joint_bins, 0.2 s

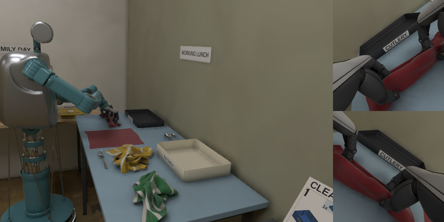R joints 61 16 -83 94 21 -73 85, 497 16 17, 0 17 -99, 100 0 0, 13, tips 15 31 125, 21 56 126, 4 61 125. L joints 23 24 -30 110 16 -76 40, 490 152 18, 0 -17 -99, -100 0 0, 25, tips 15 -23 125, 21 -61 125, 4 -65 126. Torso joints 343. Base. Camera 160 -1744 551, 38 89 -24, 92 -38 5

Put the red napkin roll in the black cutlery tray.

128 128 128 129 128 127 128 0 128 132 128 128 125 128 128 126 128 128 128 128 128 128 128 128 55 128 128 128 128 128 128 128 130 129 128 128 128 128
